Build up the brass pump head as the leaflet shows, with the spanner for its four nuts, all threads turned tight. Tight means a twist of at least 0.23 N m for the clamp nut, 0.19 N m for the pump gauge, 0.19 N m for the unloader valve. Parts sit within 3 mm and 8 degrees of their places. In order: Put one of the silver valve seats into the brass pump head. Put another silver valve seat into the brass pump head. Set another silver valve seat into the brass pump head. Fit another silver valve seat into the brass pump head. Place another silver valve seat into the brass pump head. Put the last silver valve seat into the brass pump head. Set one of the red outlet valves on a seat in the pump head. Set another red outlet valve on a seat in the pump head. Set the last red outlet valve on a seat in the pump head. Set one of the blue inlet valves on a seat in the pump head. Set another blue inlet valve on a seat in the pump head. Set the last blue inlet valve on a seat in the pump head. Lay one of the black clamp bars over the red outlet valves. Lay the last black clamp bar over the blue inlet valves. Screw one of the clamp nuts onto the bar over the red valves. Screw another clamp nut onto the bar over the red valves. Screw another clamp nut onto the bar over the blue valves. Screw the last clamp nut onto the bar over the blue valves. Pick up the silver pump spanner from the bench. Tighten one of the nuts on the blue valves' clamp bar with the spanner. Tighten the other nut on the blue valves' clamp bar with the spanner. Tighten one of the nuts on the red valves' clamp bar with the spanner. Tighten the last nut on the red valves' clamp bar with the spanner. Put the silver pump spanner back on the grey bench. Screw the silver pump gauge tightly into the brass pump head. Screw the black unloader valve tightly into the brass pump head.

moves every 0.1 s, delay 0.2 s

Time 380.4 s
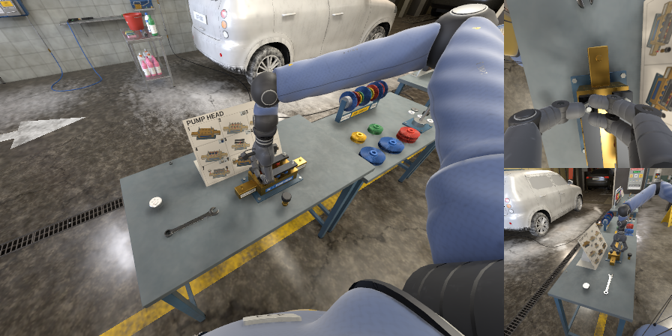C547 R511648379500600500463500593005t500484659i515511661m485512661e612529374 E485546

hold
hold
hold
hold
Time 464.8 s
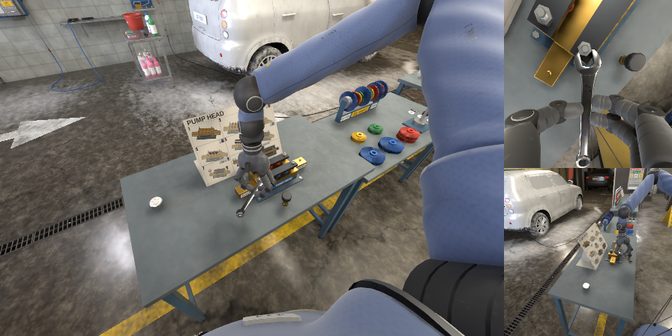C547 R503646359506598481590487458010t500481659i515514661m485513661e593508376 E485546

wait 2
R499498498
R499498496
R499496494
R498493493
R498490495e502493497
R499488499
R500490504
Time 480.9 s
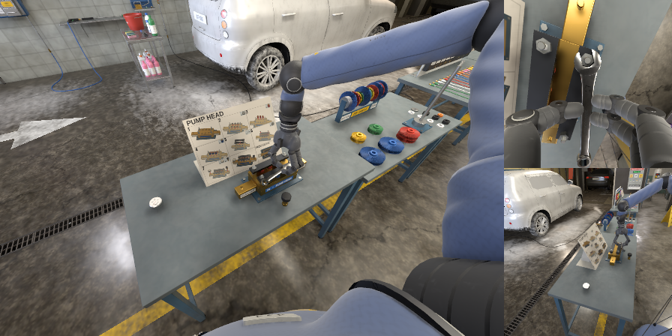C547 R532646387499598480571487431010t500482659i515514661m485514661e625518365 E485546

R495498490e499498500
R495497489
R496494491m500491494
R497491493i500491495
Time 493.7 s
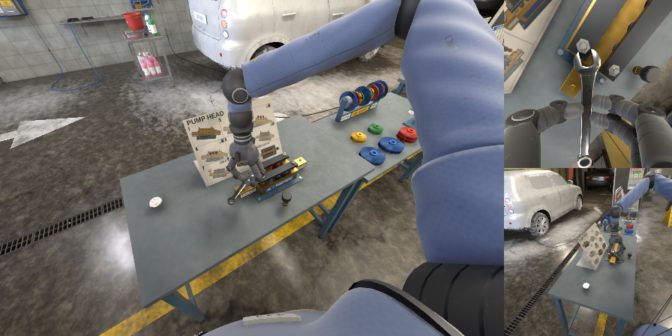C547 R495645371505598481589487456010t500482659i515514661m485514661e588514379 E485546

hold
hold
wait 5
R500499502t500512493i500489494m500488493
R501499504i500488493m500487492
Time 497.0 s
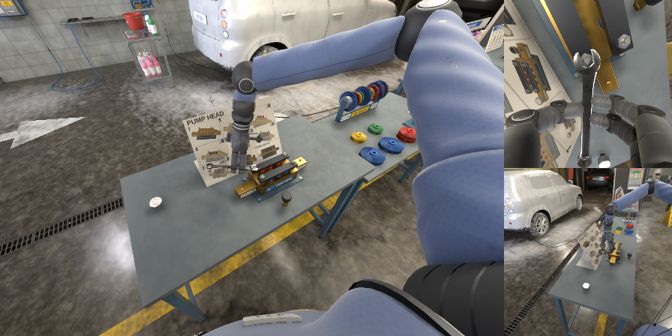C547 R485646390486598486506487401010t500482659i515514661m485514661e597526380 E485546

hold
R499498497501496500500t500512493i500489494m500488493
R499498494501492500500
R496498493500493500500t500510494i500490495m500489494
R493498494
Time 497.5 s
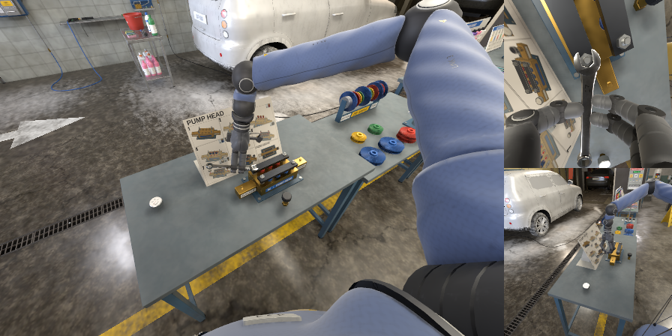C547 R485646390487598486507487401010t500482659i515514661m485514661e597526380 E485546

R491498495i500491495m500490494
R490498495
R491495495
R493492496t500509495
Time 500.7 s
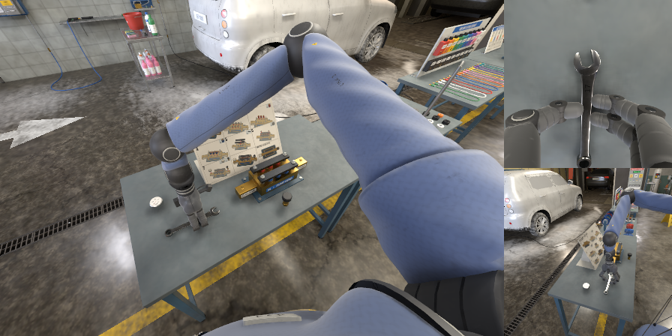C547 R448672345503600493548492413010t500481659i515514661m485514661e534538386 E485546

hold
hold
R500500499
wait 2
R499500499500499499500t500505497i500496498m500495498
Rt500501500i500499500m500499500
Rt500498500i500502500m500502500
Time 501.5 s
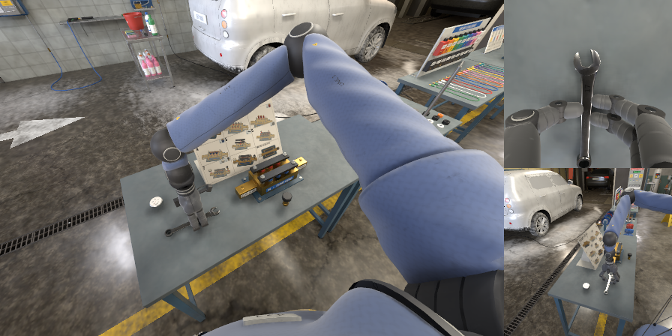C547 R448673345503600493548492413010t500481659i515514661m485514661e534538386 E485546

Rt500497500i500503500m500503500
Rt500495500i500505500m500505500
Rt500493500i500509500m500509500
Ri500509499m500509499
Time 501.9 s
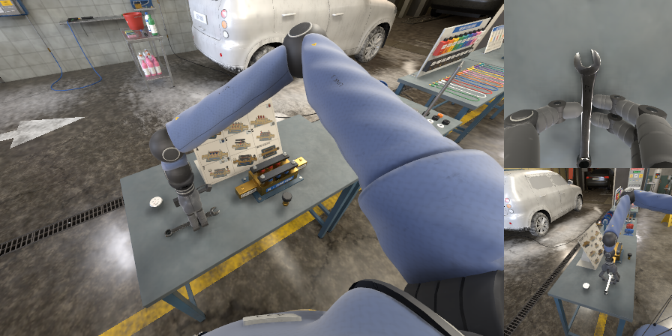C547 R448673345504600493549492413014t500479659i515516661m485515661e534538386 E485546

hold
hold
Ri500501500
R500499499
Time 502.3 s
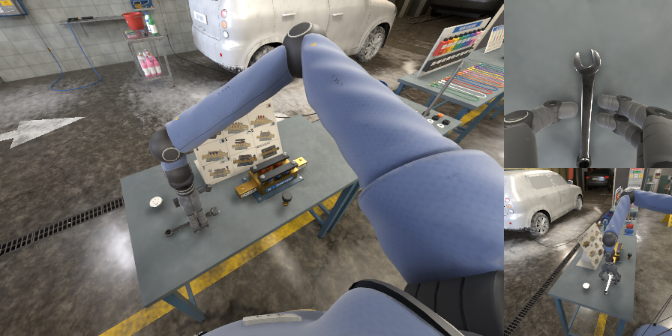C547 R448673345504600493549492413029t500473659i515525660m485524660e533538386 E485546

Rt500501500
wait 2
R499494498502500500500
R499488498503500501500
R499482498504500502500
R500479499504501502500
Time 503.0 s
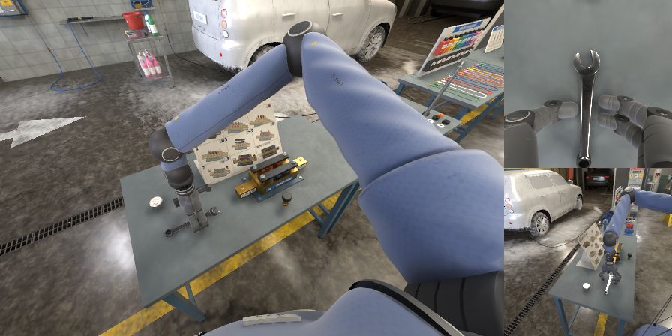C547 R448671344504600494549493413029t500474659i515525660m485525660e533537386 E485546

R500482499503500502500
R500487499502500501500e504489499
R500493499
R499496499501500500500
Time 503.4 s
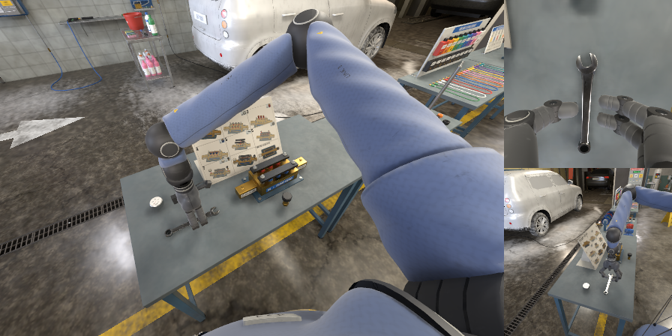C547 R448664345500600499549499413029t500474659i515525660m485525660e535532386 E485546

hold
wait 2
Rt500492507i500508507m500508507
Rt500474518i500528518m500528518
Rt500451519i500550519m500551519
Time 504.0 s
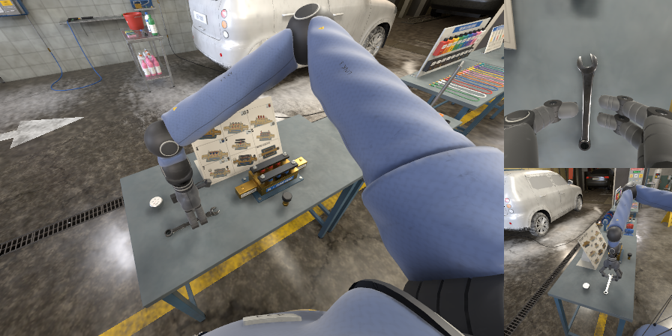C547 R448663345500600500549500413029t500474659i515525660m485525660e535530385 E485546

Rt500446511i500556510m500556510
Rt500460501
Rt500479497m500518498
Rt500492498m500506499
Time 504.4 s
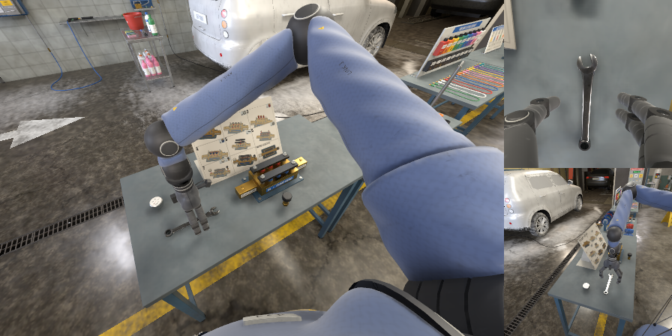C547 R448663345500600500549500413119t500430680i515571681m485571681e535530385 E485546

Rt500497499
R499499499t500504500i500497500m500496500
R494498500t500512500i500489500m500488500
R487496502500499500500i500489500
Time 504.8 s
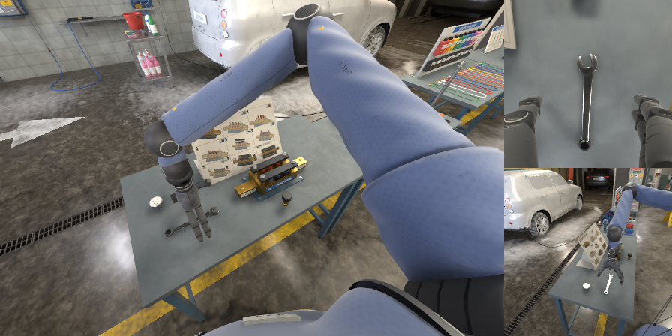C547 R448663345500600500549500413152t500408677i515589678m485590678e535530385 E485546

R477494505t500510499i500490499m500490499
R469492508500498500500t500507499i500490499m500490499
R461489510500498500500t500506500i500490500m500489500
R455487512500497500500t500506500i500489500m500488500e469493492
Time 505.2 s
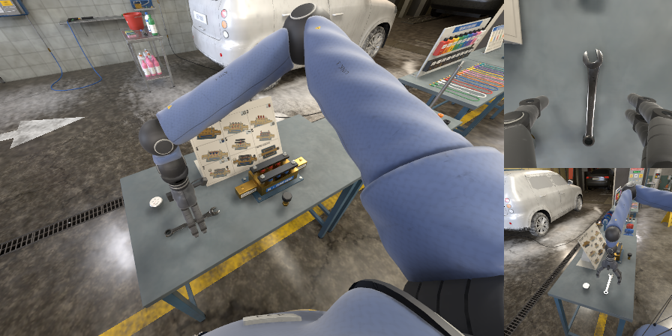C547 R443662346500600500550500413135t500421677i515577679m485578678e531529385 E485546

R452487513501497500500t500507500i500488500m500488500e465493490
R451487513501497500500t500507500i500489500m500488500e464495489
R452488512501498501500t500508500i500488500m500488500e467497489
R454487512501498501500t500508500i500488500m500488500e467496488
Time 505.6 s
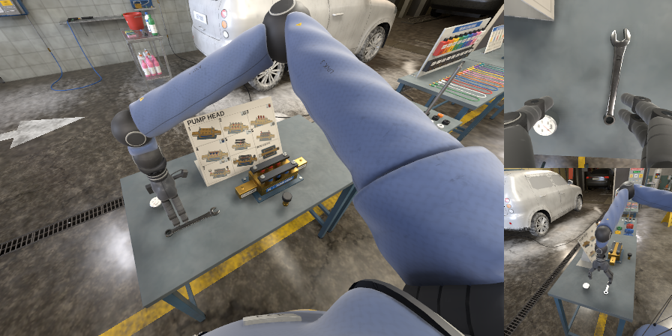C547 R426658351501600500553499415113t500429677i515565678m485564678e518527381 E485546

R461489510501498501500t500509500i500488500m500488500
R468491508501498500500t500509500i500488500m500488500
R478494505t500509500i500495500m500495500
R485495503500499501500t500509500i500495500m500495500
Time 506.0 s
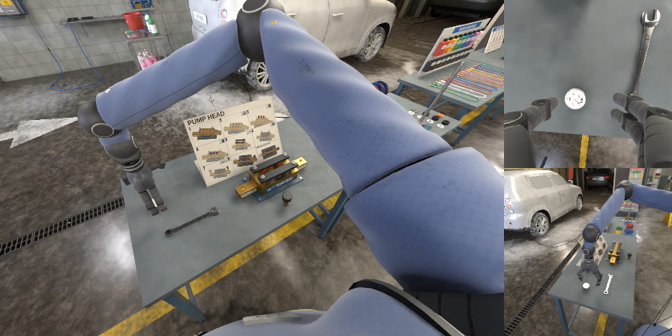C547 R407653357501600500556500417089t500438677i515551678m485550678e505525376 E485546

R493497501t500509500i500497500
R498498500t500506500i500499500m500499500
R500499499i500496500m500496500
Rt500503500i500499500m500499500
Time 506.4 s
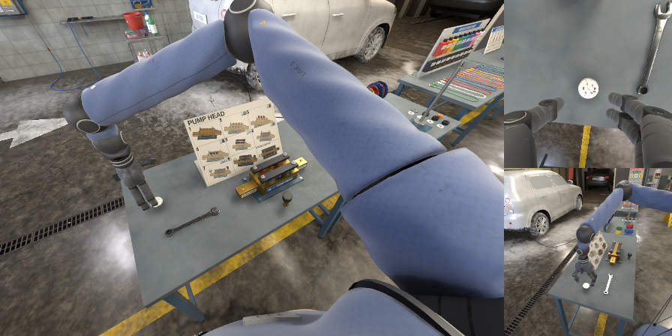C547 R401651359500600500557500418072t500449677i515543678m485543678e500525374 E485546

Rt500505500i500499500
Rt500505499i500497499m500497499
Rt500509499i500493499m500494499
Rt500501500i500501500m500501500
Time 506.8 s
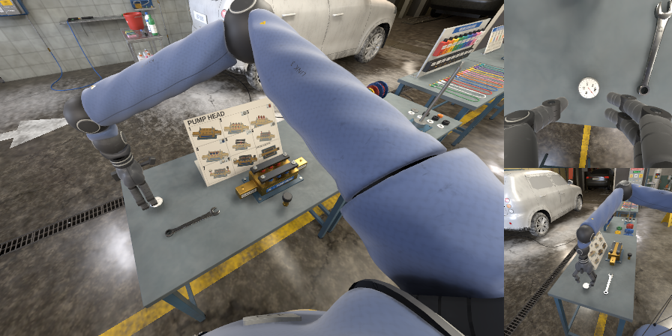C547 R400651359500600500557500418064t500455677i515541678m485541678e500525374 E485546

Ri500502500
hold
Rt500499500i500502500
hold
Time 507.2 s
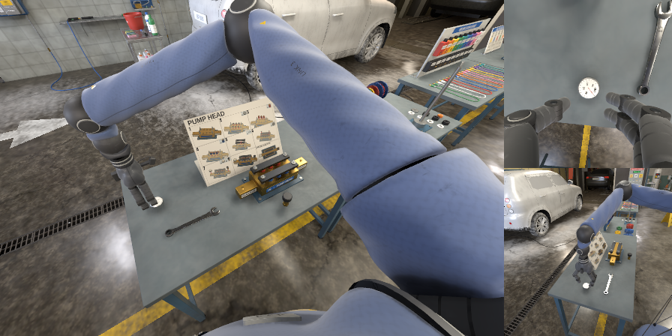C547 R400651359500600500557500418060t500458677i515540678m485540678e500525374 E485546

R500500499
R503504501
R506509504
R508515505
R508519505
R505521502
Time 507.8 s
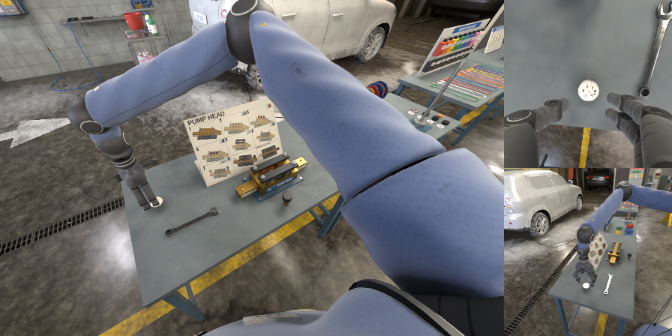C547 R402654360500600500557500418062t500457677i515541678m485541678e501526375 E485546

R501519500
R499515498
R499509499501500500500
R500504499
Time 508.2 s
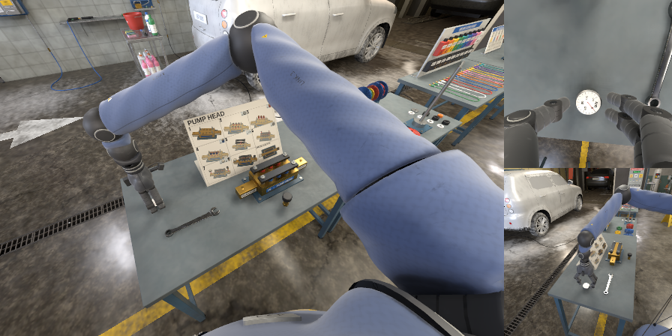C547 R404662361500600500557500418062t500457677i515541678m485541678e502532376 E485546

hold
hold
Rt500504500i500496500m500496500
Rt500505500i500495500m500495500
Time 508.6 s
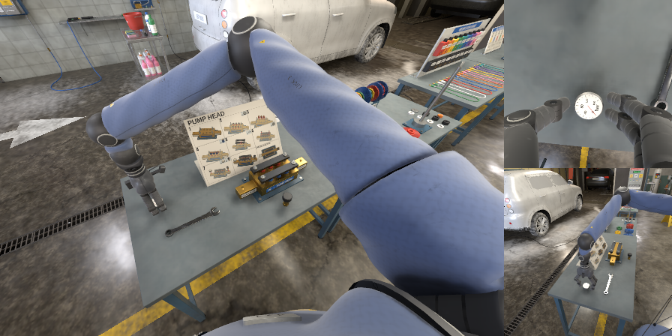C547 R404665361500600500557500418062t500457677i515541678m485541678e501534376 E485546

Rt500505500
Rt500505500i500495500m500495500
Rt500505500i500495500m500495500
Rt500505500i500495500m500495500
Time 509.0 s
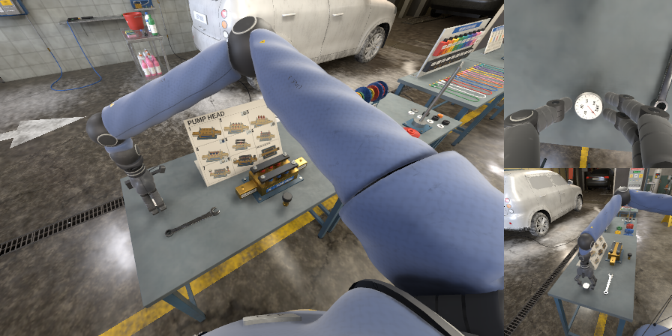C547 R404665361500600500557500418053t500462677i515537678m485537678e501534376 E485546

Rt500505500i500495500m500495500
Rt500500499i500496500m500495500
Rt500501500i500500501m500499500
Rt500507498i500497499m500496499
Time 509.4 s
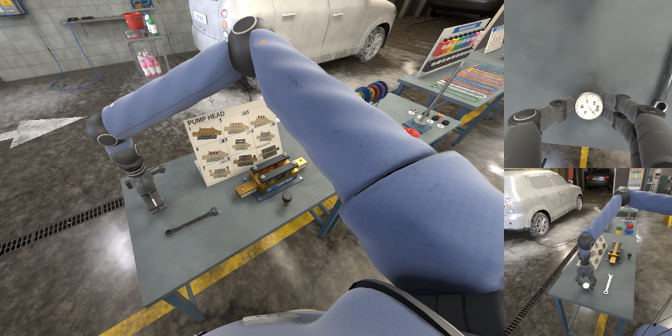C547 R404665361500600500557500418044t500466677i515532678m485532678e501534376 E485546

Rt500514497i500493498m500493498
Rt500517495i500489497m500489497
Rt500515496
Rt500515496i500488497m500488497
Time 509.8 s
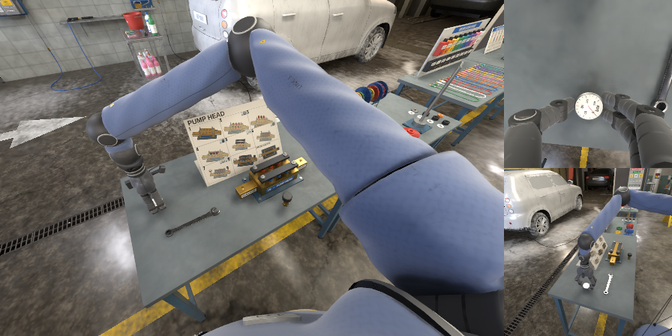C547 R404665361500600500557500418041t500468676i515531678m485532678e501534376 E485546

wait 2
R500494499
R500489499e499492498
R499486499
R499485498
R500485499
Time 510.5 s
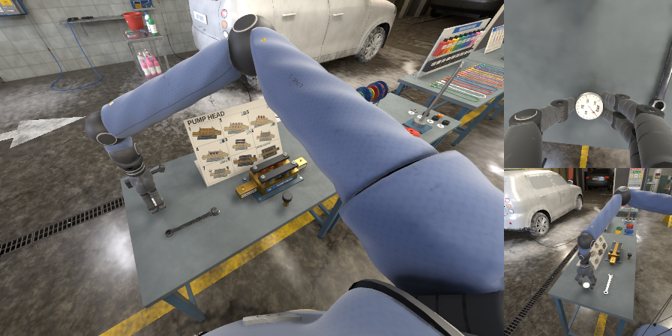C547 R404663361500600500557500418041t500468676i515531678m485532678e502532376 E485546

R501485500
R508487501
R517488502
R529489504
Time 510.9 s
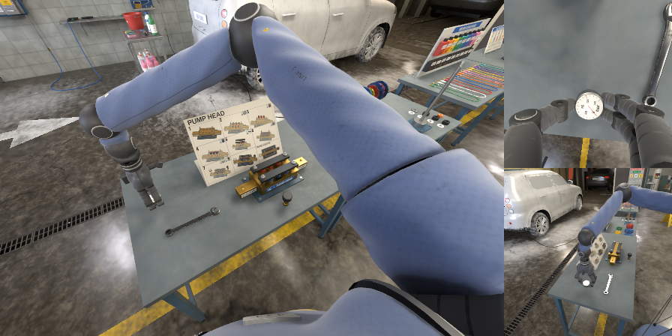C547 R404657361500600500557500418041t500468676i515531678m485532678e503528376 E485546

R540489506
R549490507e545490512
R554490509e550489511
R556490509499499499500e553490510
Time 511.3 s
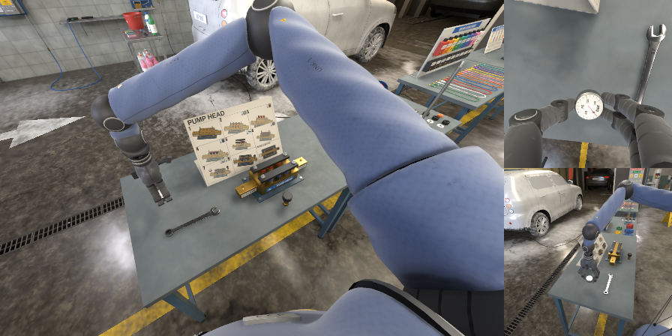C547 R415653363500600501557501418041t500468676i515531678m485532678e514524379 E485546

R557491509e554492508
R556492509e555492506
R556492509e554493503
R557492509e556494501
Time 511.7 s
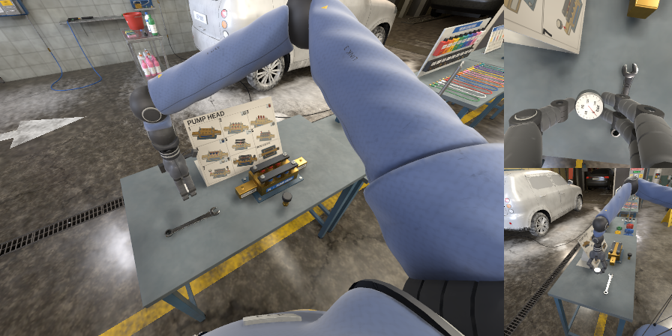C547 R438650367500600500558500418041t500468676i515531678m485532678e536519383 E485546

R557493509500500499500e557495499
R556494509e557496497
R555494508e556497495
R551496508e551497493
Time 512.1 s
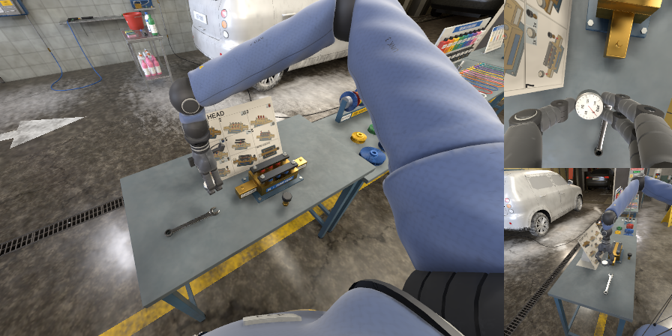C547 R462647371500600500558500418041t500468676i515531678m485532678e559516384 E485546

R544498507
R533500505
R523502503
R512506501
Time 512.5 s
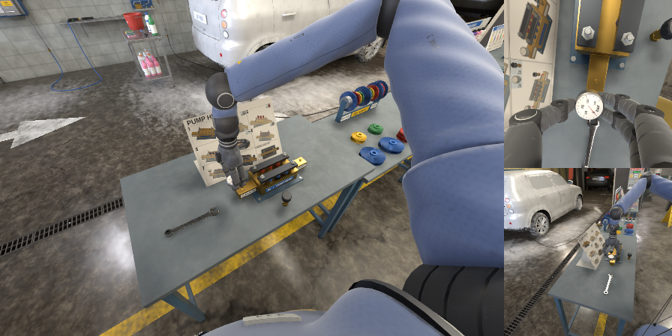C547 R483646375500600500558500418041t500468676i515531678m485532678e581515381 E485546

R504508500
R500505499
hold
hold
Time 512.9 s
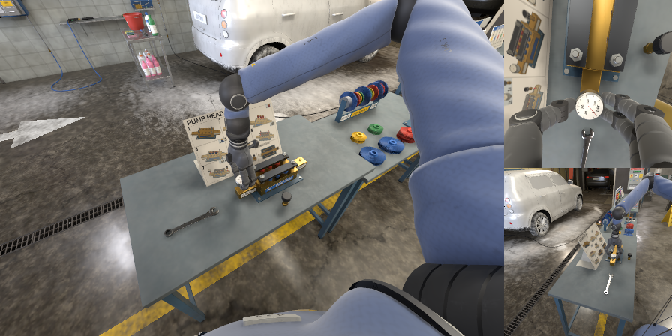C547 R490649376500600500558500418041t500468676i515531678m485532678e587517380 E485546

hold
hold
hold
hold
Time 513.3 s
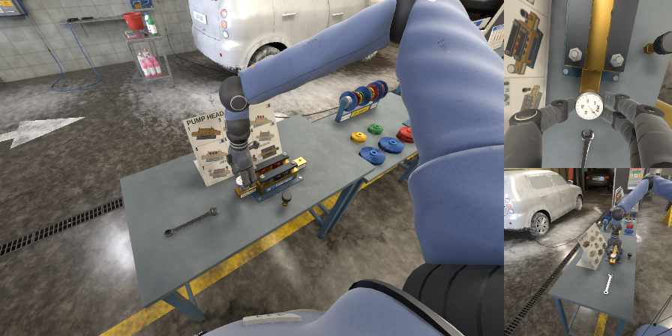C547 R490649376500600500558500418041t500468676i515531678m485532678e587517380 E485546

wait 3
R498501498
R498503498t500514496m500487496
R498504498
R499502499
R500501498
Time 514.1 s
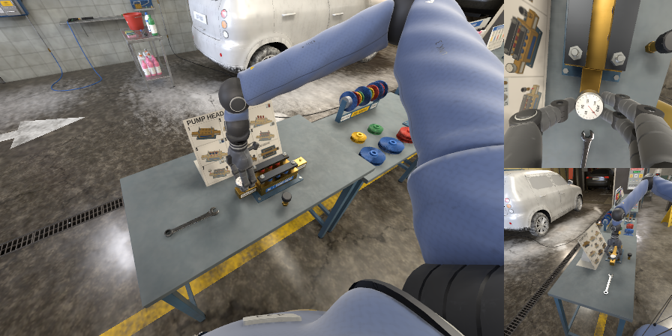C547 R489650376500600500558500418041t500468676i515531678m485531678e586518380 E485546

R500501498
hold
R499499499
hold
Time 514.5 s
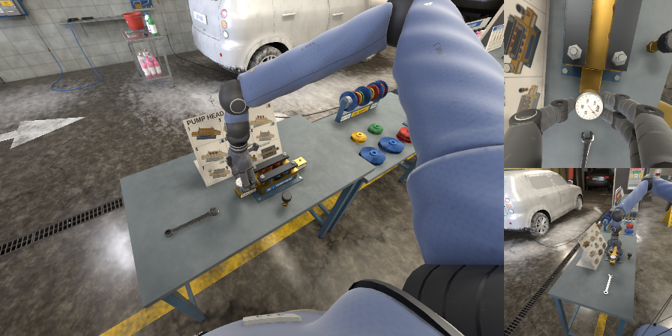C547 R489652376500600500558500418040t500468676i515531678m485531678e586519381 E485546

hold
hold
R499499499
R499500499
hold
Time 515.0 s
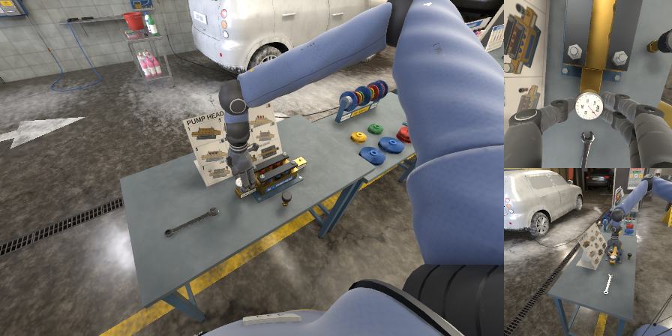C547 R489652376500600500558500418040t500468676i515531678m485531678e586519381 E485546

R499500499500502500500
R499499499500513500500
R500499499501526500500e505504500
R500499499501539500500
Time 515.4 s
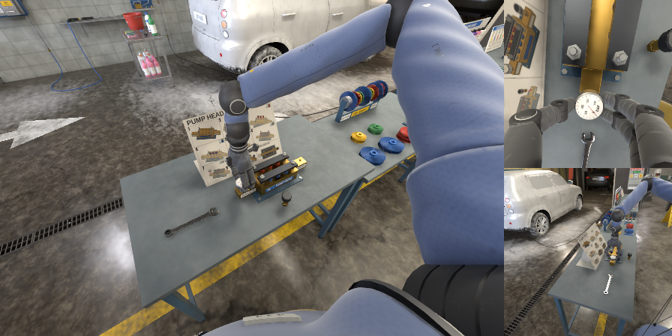C547 R489652376500600500556500417040t500468676i515531678m485531678e586519381 E485546

R500499499500546500500
R500499499500549501500e508512501
R501499499500550500500
R500499499500551500500e506510501
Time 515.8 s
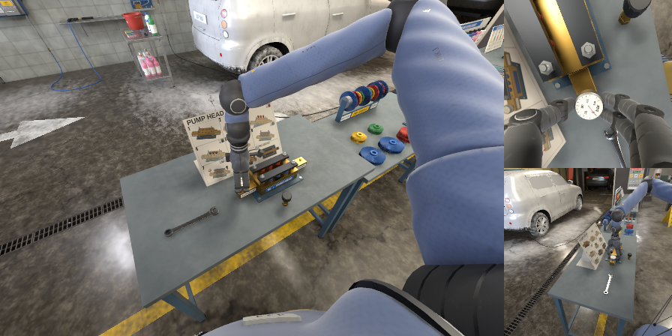C547 R490652376500600500502500400040t500468676i515531678m485531678e587522381 E485546

R500499499501551500500
R500499499501550500500e505508500
R500499499500550500500
R500498499500550500500
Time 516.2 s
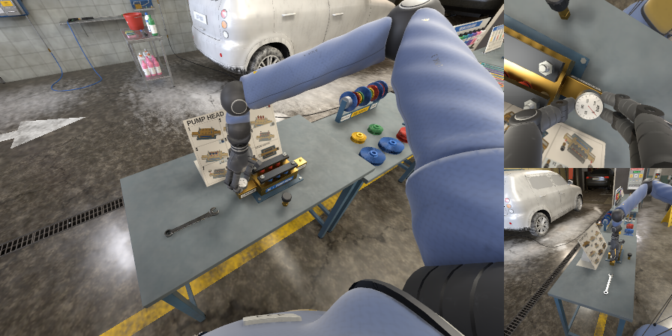C547 R490652376500600500435500424040t500468676i515531678m485531678e589526382 E485546

R500499498500550500500e505510501
R499499498500550500500
R499499498500550500500
R499498498500551500500e504509500
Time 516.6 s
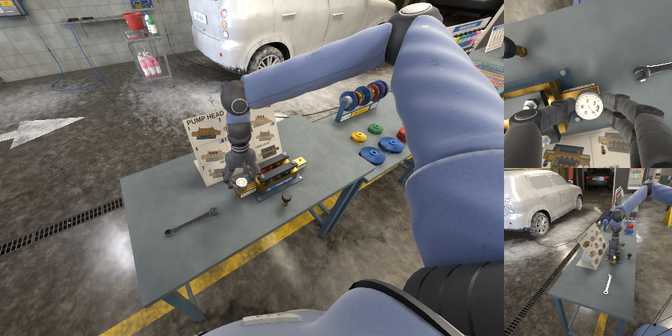C547 R490652376500600500401500485040t500468676i515531678m485531678e591529382 E485546

R499498498500551500500
R499499498500550500500e503507500
R499499499500546500500e499494499
R499498499500539500500t500514496i500490498m500488497e496488499
